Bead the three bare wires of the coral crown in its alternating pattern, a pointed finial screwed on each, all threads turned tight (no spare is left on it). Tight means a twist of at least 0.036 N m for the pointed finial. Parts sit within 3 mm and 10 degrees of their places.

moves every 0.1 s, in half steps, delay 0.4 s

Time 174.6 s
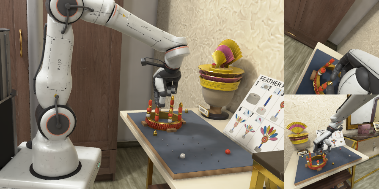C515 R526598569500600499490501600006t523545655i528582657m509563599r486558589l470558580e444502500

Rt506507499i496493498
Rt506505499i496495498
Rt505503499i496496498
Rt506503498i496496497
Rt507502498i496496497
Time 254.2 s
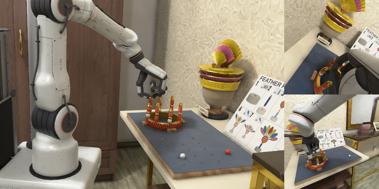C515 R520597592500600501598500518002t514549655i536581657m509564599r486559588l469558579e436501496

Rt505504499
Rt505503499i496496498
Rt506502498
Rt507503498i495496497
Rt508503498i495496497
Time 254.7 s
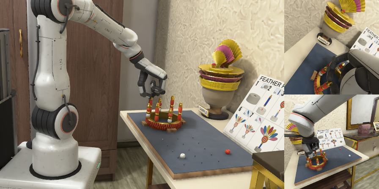C515 R520597592500600501598500518000t514555655i536575658m509564599r486559588l469558579e436501496

Rt509504497i495496496
Rt508505497i496495496
Rt507505497i497495497
hold
Rt502499499i499502499
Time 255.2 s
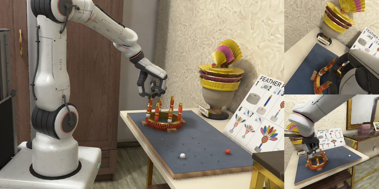C515 R520597592500600501598500518000t519551656i531578659m509564599r486559588l469558579e436501496

Rt501496499i499505499
Rt501495500
Rt496497500i503503500
Rt491501500i509499500
Rt488505500i512496501
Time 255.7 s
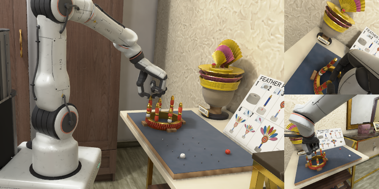C515 R520597592500600501598500518000t525550655i526579657m509564599r486559588l469558579e436501496

Rt489506500i509494500
Rt496506500i503494500
Rt502507499i498493498
Rt506507499i495493498
Rt506505499
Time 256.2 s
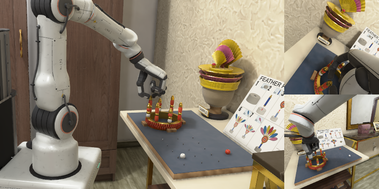C515 R520597592500600501598500518000t513551655i538579657m509564599r486559588l469558579e436501496

Rt505503499
Rt506503498i496496497
Rt506502498i495496497
Rt508502498i495496497
Rt508503498i495496497
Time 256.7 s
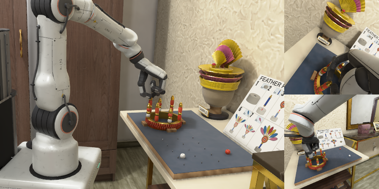C515 R520597592500600501598500518000t514555655i536576658m509564599r486559588l469558579e436501496

Rt509504497i496495496
Rt507505497i496495497
Rt506505497
Rt503500499i499501499
Rt502497499i500504499
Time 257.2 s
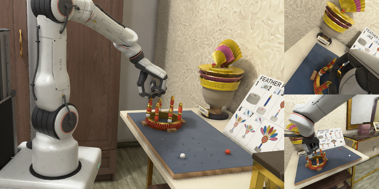C515 R520597592500600501598500518000t521551656i529578658m509564599r486559588l469558579e436501496

Rt501495500i499505500
Rt498496500i502504501
Rt492499500i506501500
Rt488503500i510497500
Rt488506500i510494500
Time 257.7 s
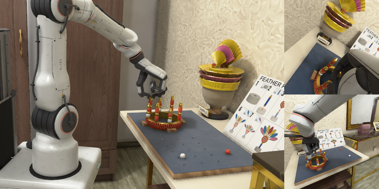C515 R520597592500600501598500518003t525548655i526582657m509564599r486559588l469558579e436501496

Rt494507500i506494500
Rt500507499i500494499
Rt505507499i496493498
Rt506506499i495493498
R500500497t505503499i496495498
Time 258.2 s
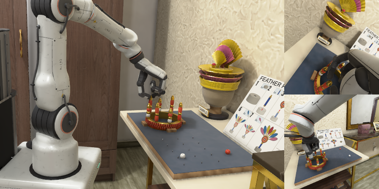C515 R520597592500600501598500518000t512550655i537579657m509564599r486559588l469558579e436501496

Ri496496497
Rt506503498
Rt508503498i496496497
Rt508503498i495496497
Rt509503497i495496496
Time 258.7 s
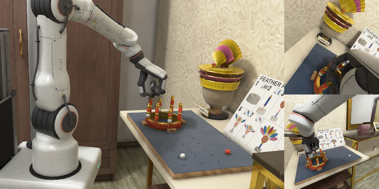C515 R520597592500600501598500518000t514555655i535576658m509564599r486559588l469558579e436501496

Rt508505497i496495496
Rt507505497i497495497
hold
Rt502498500i499502500
Rt501495500i499505500
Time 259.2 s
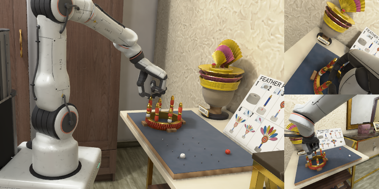C515 R520597592500600501598500518000t522551655i528578658m509564599r486559588l469558579e436501496

Rt500495500i500505500
Rt495497500i505503500
Rt490502500i510499500
Rt487506500i511495500
Rt491507499i508494499
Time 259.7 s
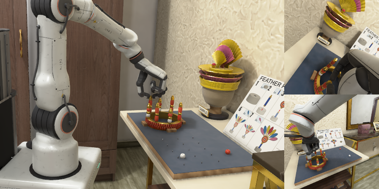C515 R520597592500600501598500518005t525546655i525582657m509564599r486559588l469558579e436501496

Rt497507499i502494499
Rt503507499i497494499
Rt506507499i495493498
Rt506504499
Ri496496498
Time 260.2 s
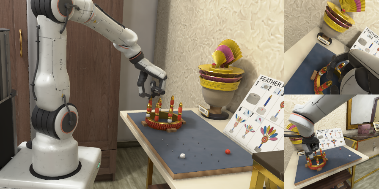C515 R520597592500600501598500518000t511553654i539577657m509564599r486559588l469558579e436501496

Rt506502498i496496497
Rt507502498i495496497
Rt508502498i495496497
Rt509503498i495496497
Rt509504497i496495496
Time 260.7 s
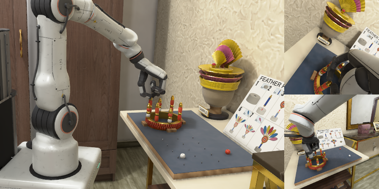C515 R520597592500600501598500518000t514555655i535576658m509564599r486559588l469558579e436501496

Rt507505497i497495496
Rt506505497i499495497
Rt503499500i499501500
Rt502496500i499504500
Rt501495500i499505500
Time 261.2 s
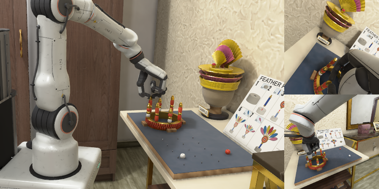C515 R520597592500600501598500518000t522551655i527578657m509564599r486559588l469558579e436501496

Rt497496500i503504500
Rt492500500i508500500
Rt487505500i511496500
Rt488507500i509494500
Rt494507499i504494499
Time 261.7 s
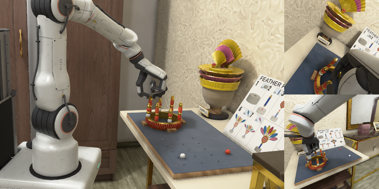C515 R520597592500600501598500518005t525546655i526582657m509564599r486559588l469558579e436501496

Rt502506499i499494499
Rt506507499i496493498
Rt507505499i496495498
Rt505503499
Ri496496497
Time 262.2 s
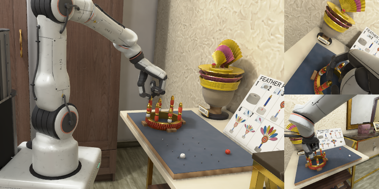C515 R520597592500600501598500518000t512554654i537576657m509564599r486559588l469558579e436501496

Rt506503498i495496497
Rt508502498i495496497
Rt509503498i495496497
Rt508504497i495495496
Rt507505497
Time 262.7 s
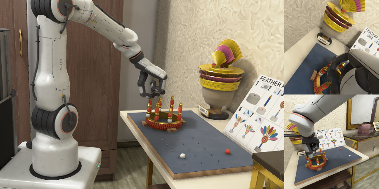C515 R520597592500600501598500518000t515554655i534577658m509564599r486559588l469558579e436501496

Rt506506497i498495497
Rt503500500i499501500
Rt502497500i499503500
Rt501495500i499505500
Rt499495500i501504500
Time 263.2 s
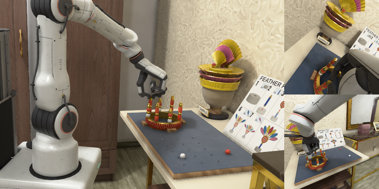C515 R520597592500600501598500518000t523551655i527578657m509564599r486559588l469558579e436501496

Rt494498500i506502500
Rt489503500i510498500
Rt488506500i511495500
Rt492507499i506494499
Rt499507499i501494499
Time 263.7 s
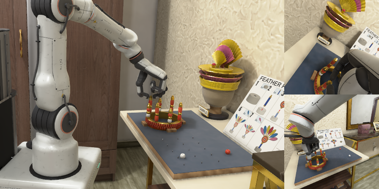C515 R520597592500600501598500518006t523546655i528583657m509564599r486559588l469558579e436501496

Rt504507499i496493498
Rt506507499i495493498
Rt505503499i496495498
Rt505503499
Rt506502498i496496497
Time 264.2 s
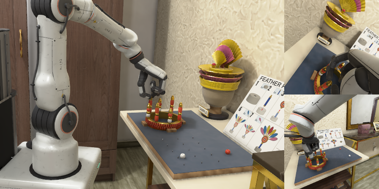C515 R520597592500600501598500518000t513555654i537575657m509564599r486559588l469558579e436501496

Rt507502498i496496497
Rt508502498i495496497
Rt508503498i495496497
Rt508504497i495496497
Rt507505497
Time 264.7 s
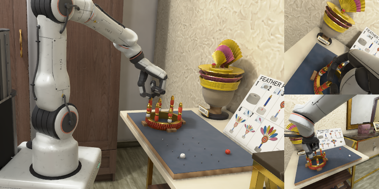C515 R520597592500600501598500518000t516553655i533577658m509564599r486559588l469558579e436501496

Rt506506497
Rt503499499i499502500
Rt502496499i499505500
R499500502t501495499
Rt496497500i504503500
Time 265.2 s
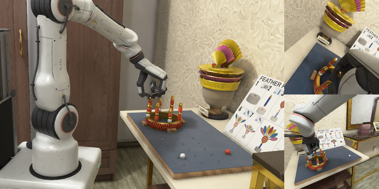C515 R520597592500600501598500518000t523551656i526578657m509564599r486559588l469558579e436501496

Rt491501500i509499500
Rt487505500i511496500
Rt489506500i509495500
Rt496506500i504494499
Rt502507499i498493498
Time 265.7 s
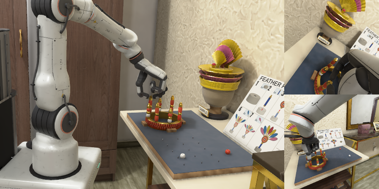C515 R520597592500600501598500518005t521547655i530583657m509564599r486559588l469558579e436501496

Rt506507499i495492498
Rt506505499i495495498
Rt505503499
Rt506502498i496496497
Rt507502498i496496497
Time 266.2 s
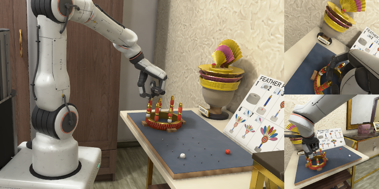C515 R520597592500600501598500518000t513556654i537575657m509564599r486559588l469558579e436501496

Rt508502498i495496497
Rt508503498i495496497
Rt508504497i496495496
Rt507505497i497495497
Ri498495497
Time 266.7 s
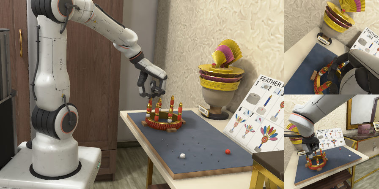C515 R520597592500600501598500518000t516553655i533577658m509564599r486559588l469558579e436501496

Rt503500500i498501500
Rt502497500i499504500
Rt501495500i499505500
Rt498496500i502504500
Rt493499500i507501500
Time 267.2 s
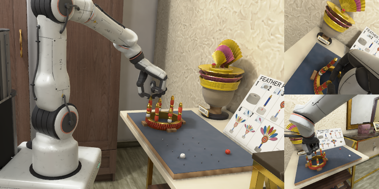C515 R520597592500600501598500518000t524550655i526579657m509564599r486559588l469558579e436501496

Rt489504500i511497500
Rt488506500i510494500
Rt493506499i505494499
Rt500506499i500494499
Rt505507499i496493498
